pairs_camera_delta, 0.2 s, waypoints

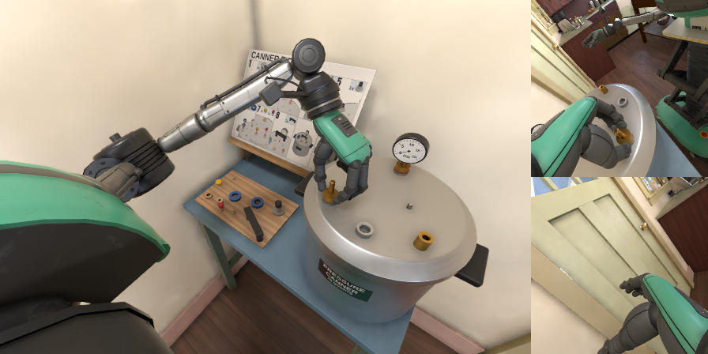R 572 284 112, 43 -52 74, 90 19 -39, 96, tips 15 -12 123, 21 106 124, 4 106 125, -13 107 122, -28 104 102. L 121 25 427, -4 80 60, -70 -45 55, 21, tips 15 -28 124, 23 -65 125, 6 -63 125, -10 -43 55, -22 -42 50. Base. Head 38 38. Camera 607, -7 -73 -68

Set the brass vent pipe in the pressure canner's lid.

R: position x=+0 y=+0 z=+0 | L: position x=+0 y=+1 z=-1 rotation rx=+2.2 ry=+19.4 rz=+17.9 grip=-15 thumb thumb_x=+1 thumb_y=-13 thumb_z=-4 index index_x=-1 index_y=+6 index_z=-2 middle middle_x=+0 middle_y=+7 middle_z=-3 ring ring_x=+0 ring_y=+0 ring_z=+0 little little_x=+0 little_y=+0 little_z=+0 | base forward=+0 left=+0 turn_left=+0.0
